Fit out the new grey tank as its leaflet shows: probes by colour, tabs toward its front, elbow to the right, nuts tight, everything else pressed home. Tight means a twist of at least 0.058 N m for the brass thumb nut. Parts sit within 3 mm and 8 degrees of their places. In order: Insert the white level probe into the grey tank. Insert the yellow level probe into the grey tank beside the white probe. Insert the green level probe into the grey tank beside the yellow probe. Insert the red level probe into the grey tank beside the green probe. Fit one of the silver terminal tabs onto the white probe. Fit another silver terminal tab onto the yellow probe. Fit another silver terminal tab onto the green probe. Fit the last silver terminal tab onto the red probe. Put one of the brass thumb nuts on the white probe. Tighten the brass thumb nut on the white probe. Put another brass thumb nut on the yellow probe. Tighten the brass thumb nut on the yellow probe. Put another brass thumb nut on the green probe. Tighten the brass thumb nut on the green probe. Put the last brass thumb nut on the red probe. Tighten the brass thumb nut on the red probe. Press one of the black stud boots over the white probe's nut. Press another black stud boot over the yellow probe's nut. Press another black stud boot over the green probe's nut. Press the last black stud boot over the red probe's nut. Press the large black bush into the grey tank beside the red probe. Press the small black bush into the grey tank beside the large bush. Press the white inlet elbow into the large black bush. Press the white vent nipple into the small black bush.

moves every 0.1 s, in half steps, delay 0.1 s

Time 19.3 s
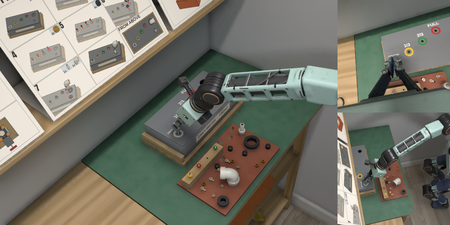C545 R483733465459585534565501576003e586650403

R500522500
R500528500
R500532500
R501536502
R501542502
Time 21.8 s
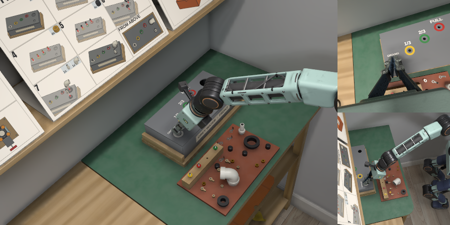C545 R482737466460585534565500576003e585651403

hold
hold
hold
hold
R500502500
hold
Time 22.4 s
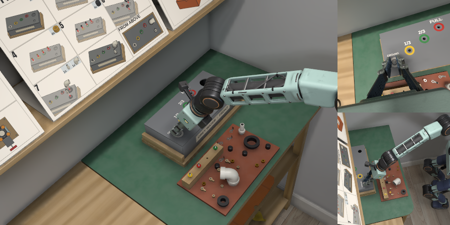C545 R483737466460585534565501576018e585651403

hold
R501488493
R505476481500500500497
R511476454500500500497
R515486427500500500497
R521494405
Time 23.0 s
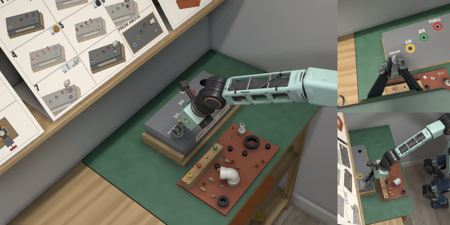C545 R484733461460585534565501576015e588648400

R524498390
R524506397
R519518416
R513542447
R506556472
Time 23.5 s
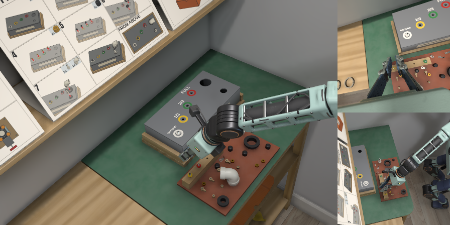C545 R489734435459585535565500576015e594639385

R502550490
R501530497
hold
R500504500
hold
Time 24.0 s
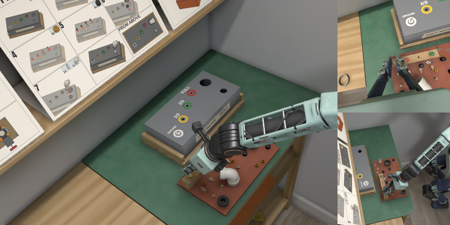C545 R490744431460585535565500576015e591641383

hold
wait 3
R500502500500500500497
R499504498
R497508499
R498512501500498500500
